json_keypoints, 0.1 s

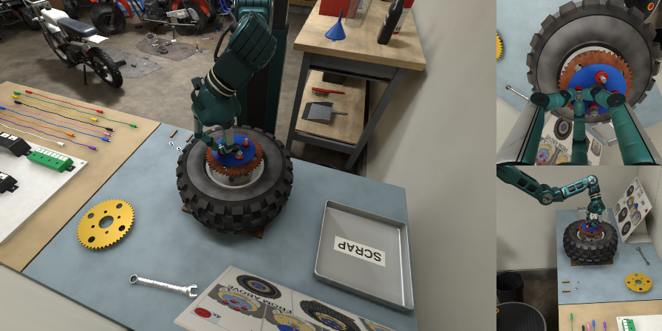R 598 30 222, -1 1 -100, -26 97 1, 9, tips 0 -13 152, 11 6 152, -10 6 151. Base. Camera 964 174 615, -63 -13 -77, -22 98 1
{"arm": {"points": [598.4, 29.7, 342.0, 601.5, 16.6, 221.9, 594.1, 44.2, 222.1], "thumb": [0.0, -13.2, 151.8], "index": [10.8, 6.2, 151.7], "middle": [-10.5, 6.1, 151.4]}, "base": [0.0, 0.0, 0.000]}

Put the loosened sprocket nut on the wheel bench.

{"arm": {"points": [597.0, 29.7, 341.9, 603.3, 22.5, 221.9, 589.9, 37.3, 221.9], "thumb": [0.0, -6.1, 148.7], "index": [1.2, 1.1, 146.4], "middle": [-1.5, 1.2, 146.4]}, "base": [0.1, 0.0, 0.000]}
